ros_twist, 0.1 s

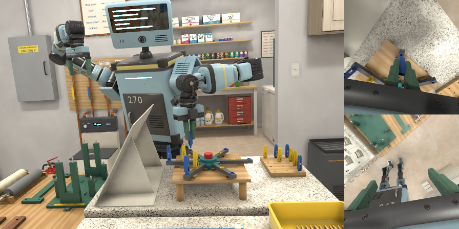R 326 -190 1317, 0 0 -100, 0 -100 0, 110. L 350 402 1048, 0 1 -100, -81 58 0, 11. Base. Camera 1293 885 1336, -85 -50 -18, -50 86 -6

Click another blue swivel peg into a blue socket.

right_twist: {linear: {x: 0.000, y: 0.000, z: 0.000}, angular: {x: 0.00, y: 0.00, z: 0.00}}
right_gripper: {position: 0.110}
left_twist: {linear: {x: -0.002, y: -0.012, z: -0.019}, angular: {x: 0.00, y: 0.00, z: 0.00}}
left_gripper: {position: 0.000}
cmd_vel: {linear: {x: 0.000, y: 0.000}, angular: {z: 0.00}}
